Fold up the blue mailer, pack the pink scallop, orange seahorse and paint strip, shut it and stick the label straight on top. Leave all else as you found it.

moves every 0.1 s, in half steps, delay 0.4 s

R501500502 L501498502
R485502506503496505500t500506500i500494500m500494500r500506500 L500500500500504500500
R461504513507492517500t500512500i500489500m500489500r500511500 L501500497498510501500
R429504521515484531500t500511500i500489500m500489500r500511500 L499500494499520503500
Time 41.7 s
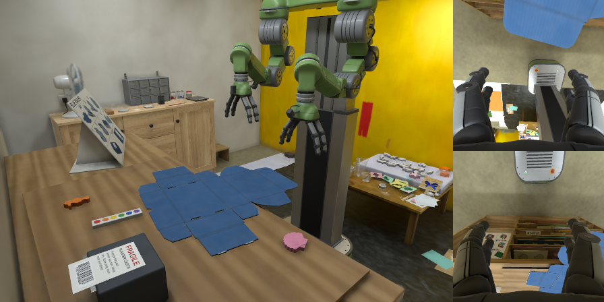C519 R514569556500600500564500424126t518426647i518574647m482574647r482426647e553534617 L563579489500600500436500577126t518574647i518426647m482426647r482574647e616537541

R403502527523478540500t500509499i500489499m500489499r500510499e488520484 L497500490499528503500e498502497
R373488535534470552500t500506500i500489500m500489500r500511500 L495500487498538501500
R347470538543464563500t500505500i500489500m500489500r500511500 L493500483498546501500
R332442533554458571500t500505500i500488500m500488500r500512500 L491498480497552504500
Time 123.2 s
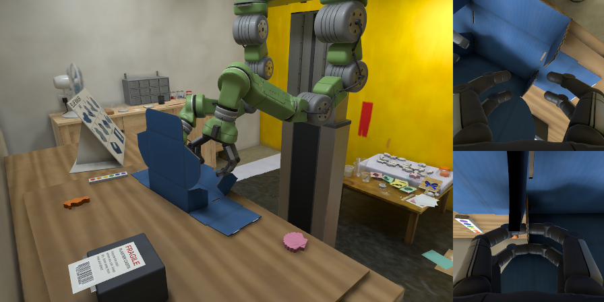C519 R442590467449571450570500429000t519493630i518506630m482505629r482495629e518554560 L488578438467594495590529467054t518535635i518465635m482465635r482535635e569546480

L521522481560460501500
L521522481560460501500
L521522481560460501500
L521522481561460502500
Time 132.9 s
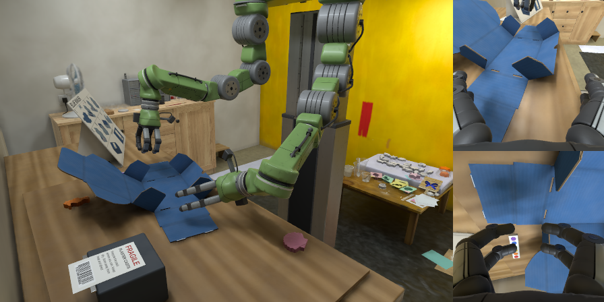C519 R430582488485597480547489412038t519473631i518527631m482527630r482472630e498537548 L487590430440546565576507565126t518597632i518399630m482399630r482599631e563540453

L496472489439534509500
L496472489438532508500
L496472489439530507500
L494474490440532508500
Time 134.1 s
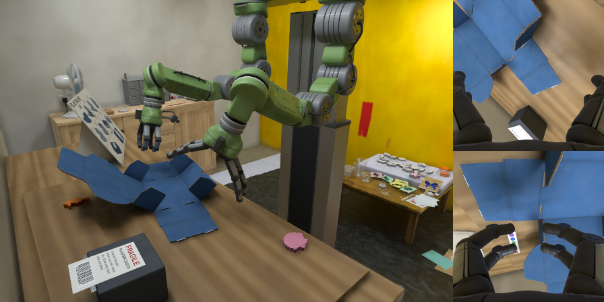C519 R430581486481596479544489411038t519473631i518527631m482527630r482472630e500537548 L484576419455589508583545467126t518600627i518399630m482398629r482602629e563543467

hold
hold
R502496503 L504498503
R503496505
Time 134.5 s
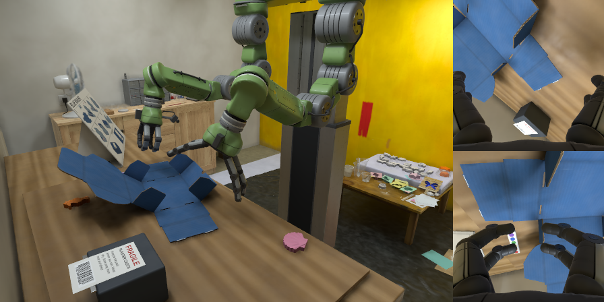C519 R430581486481596479544489411038t519473631i518527631m482527630r482472630e500537548 L484576419455589505582544463126t518600627i518399630m482398629r482602629e564544468

L503498501
R504498503
hold
hold
Lt500501500i500499499m500501500
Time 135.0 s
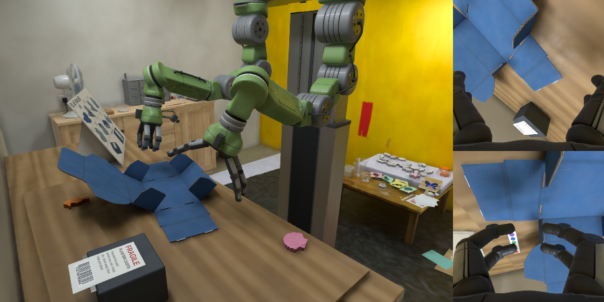C519 R430580487481596479544489411038t519473631i518527631m482527630r482472630e500537548 L484576419455589505582544463126t518600627i518399630m482398629r482602629e564544468

Lt500495505i500505504m500506505r500494505
Lt500486512i500514510m500515511r500484511
Lt500477517i500523515m500523515r500476516
Lt500479514i500522513m500523513r500477513
Lr500485508
Li500508504
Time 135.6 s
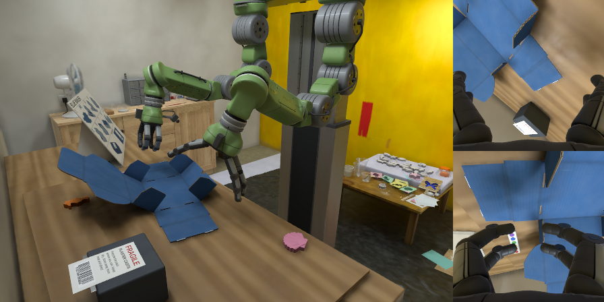C519 R430580487481596479544489411038t519473631i518527631m482527630r482472630e500537548 L484576419455589505582544463126t518598630i518401631m482401631r482600631e564544468

hold
Lm500501501r500499501
L499498507499502498500t500495500i500506501m500506501r500494501
L491500521496508493500t500490500i500511500m500512500r500488500
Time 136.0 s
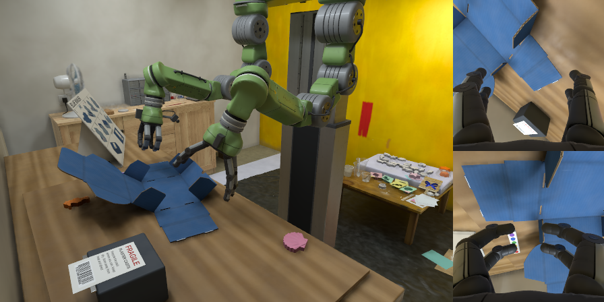C519 R430580487481596479544489411038t519473631i518527631m482527630r482472630e500537548 L484576419455589505582544463126t518575646i518424645m482424645r482576645e564544468

L478500542493518488500t500489500i500512500m500512500r500488500
L460502568488528479500t500490500i500511500m500511500r500489500
L449502589484536475500t500493500i500511500m500512500r500489500
L443502599482542471500t500494500i500511500m500512500r500488500
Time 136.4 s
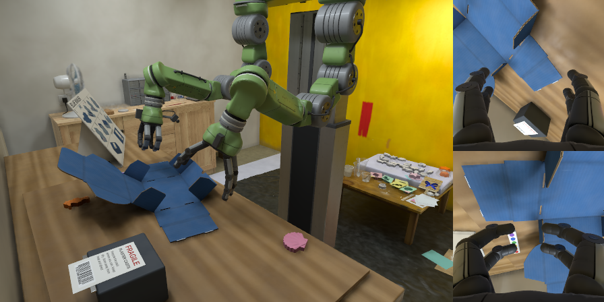C519 R430580487481596479544489411038t519473631i518527631m482527630r482472630e500537548 L484576420456589505582543462126t518571647i518429647m482429647r482571647e564544468

L442502601482544469500t500495500i500511500m500511500r500489500
L443502599483542470500t500494500i500511499m500512497r500489498
L452502589485538474500t500493499i500511494m500512492r500488493
L465502568489530481500t500492500i500512490m500513488r500488489
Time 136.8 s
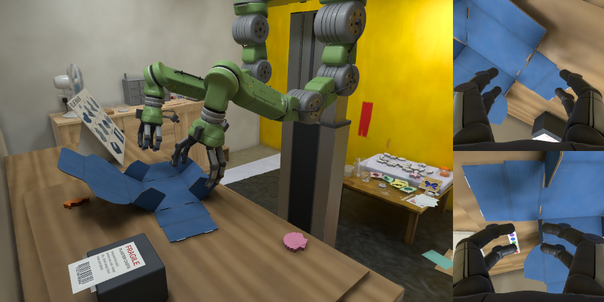C519 R430580487481596479544489411038t519473631i518527631m482527630r482472630e500537548 L476577434470595504577526442099t518559647i518444647m482445647r482556647e557542471

L478500542493518488500t500491498i500513485m500512487r500487486
L492500518497508495500t500490495i500511489m500511491r500489490
Lt500490491i500510493m500510495r500490494
Lt500491488i500510498m500509498r500491498
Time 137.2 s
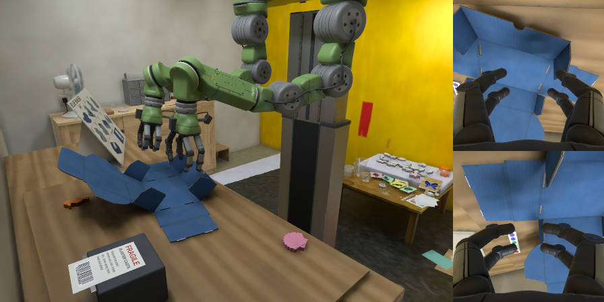C519 R430580487481596479544489411038t519473631i518527631m482527630r482472630e500537548 L465578453491600498560504420076t518551646i518458644m482460642r482541643e544536476

Lt500489489i500511500m500512500r500488500
Lt500490493i500512500m500512500r500488500
Lt500492497i500512500m500512500r500488500
Lt500492499i500506500m500505500r500495500
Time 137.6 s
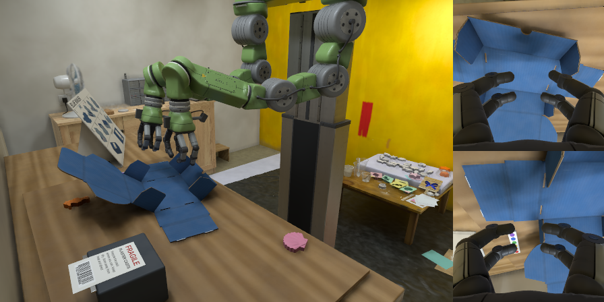C519 R430580487481596479544489411038t519473631i518527631m482527630r482472630e500537548 L463578457495600496556500417050t518538640i518472631m482474631r482527631e539534479

L502498499t500490500i500505500m500504500r500495500
Lt500488500i500503500
Li500501500m500501500r500499500
Lt500499499i500505498m500505498r500495498
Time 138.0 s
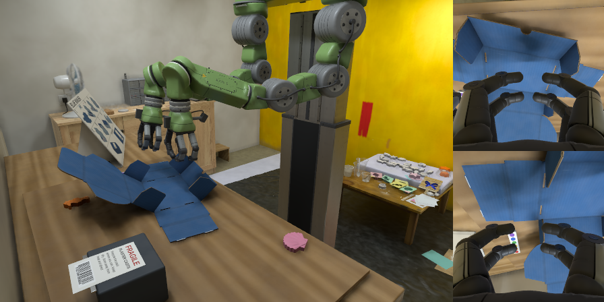C519 R430580487481596479544489411038t519473631i518527631m482527630r482472630e500537548 L464578456495600496556500417025t518526631i518486631m482487631r482514631e540534478

Lt500499500i500501500m500501500r500499500
Lt500500499i500501500m500501500r500499500 B502505492
Lt500495498i500504498m500504498r500496498 B507515476
Lt500496500i500499500m500499500r500501500 B513527456
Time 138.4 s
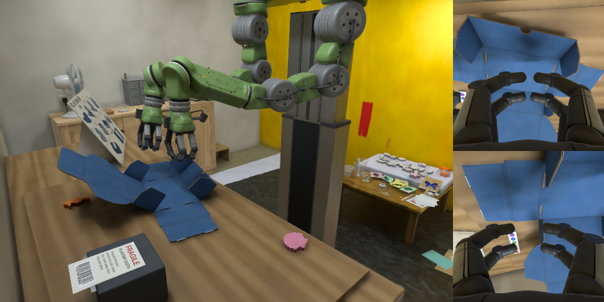C519 R430580487481596479544489411038t519473631i518527631m482527630r482472630e500537548 L463578456495600496556500417009t518514631i518489631m482489631r482511631e539534478

Lt500497499i500503498m500502498r500498498 B517535443
Lt500499501i500497501m500497501r500503501 B519538438
Li500498501r500502501 B518535443
B514528454
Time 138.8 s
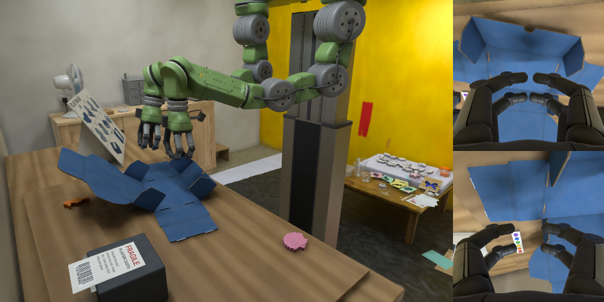C519 R429580490481596479540489409038t519473631i518527631m482527630r482472630e501537548 L461577458494600496552500415004t518512629i518492630m482492630r482508630e538534477

B508516473
hold
hold
hold
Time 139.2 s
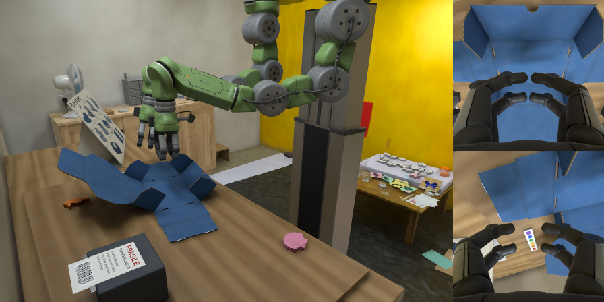C519 R425580495477596484525490404038t519473631i518527631m482527630r482472630e505537543 L451578459494600498538501407004t518511630i518490630m482490630r482510630e531534467

hold
hold
hold
R498498480501496502500 L507504484502498499500
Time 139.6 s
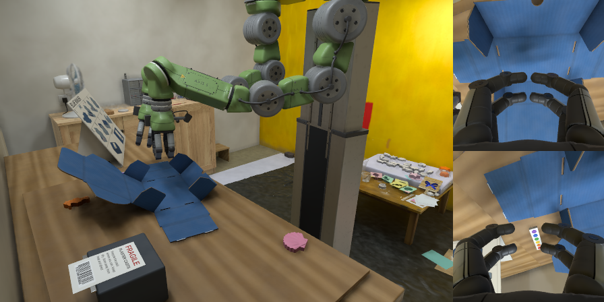C519 R424580499477596484522489403038t519473631i518527631m482527630r482472630e507537542 L449578462494600498535500406005t518511630i518490630m482490630r482510630e528534465

R496494468503494505500 L514506476501496497500
R492490440504488511500 L522514458503492494500
R488488417505482513500 L527518441504490491500
R483488401506480515500 L524518445503492494500
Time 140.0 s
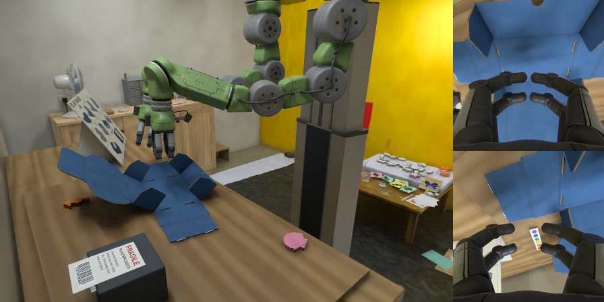C519 R424580498477596484522489403038t519473631i518527631m482527630r482472630e507537542 L449578461494600498535500406005t518511630i518490630m482490630r482510630e528534465

R482488402506480515500 L517514461503494496500
R487490425505484513500 L510508481
R493492451503490510500 L506500494
R499494478
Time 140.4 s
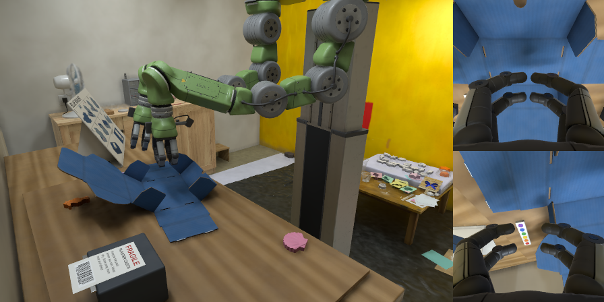C519 R421579485472595485532494405038t519473631i518527631m482527630r482472630e504536536 L453581452499600500540500408005t518511630i518490630m482490630r482510630e529534461

R501496497499498503500
hold
hold
R502498499
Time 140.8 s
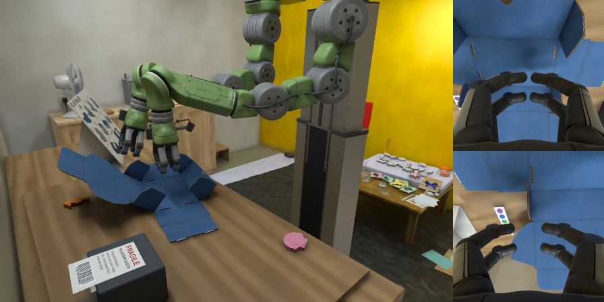C519 R418577471466593486541501409038t519473631i518527631m482527630r482472630e499534528 L455583448500600501542501409005t518511630i518490630m482490630r482510630e530535459

hold
hold
R501498502 L501498502
hold
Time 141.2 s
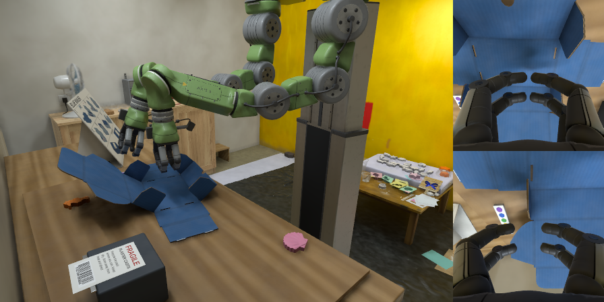C519 R418577471466593485542501409038t519473631i518527631m482527630r482472630e499534527 L455582448500600500542501409005t518511630i518490630m482490630r482510630e530535459

hold
hold
R503510501 L504518503
R504520503 L504540503
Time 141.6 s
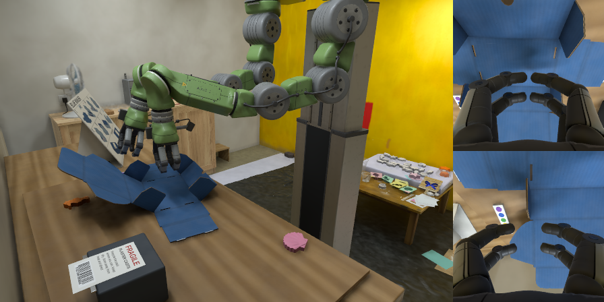C519 R418577471466593485542501409038t519473631i518527631m482527630r482472630e499534527 L455582448500600501542501409005t518511630i518490630m482490630r482510630e530535459

R505534504 L503572505499500498500
R503538505 L503590505
R503536505497500499500 L504586507
R502526503 L503566505
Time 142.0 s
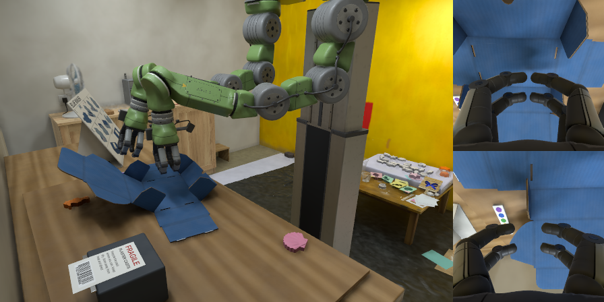C519 R418579471466593485541501409038t519473631i518527631m482527630r482472630e499534527 L455585448500600501541501409005t518511630i518490630m482490630r482510630e530535459

R504512503 L501546502
R503504501 L504538500
L504528500
L505536502
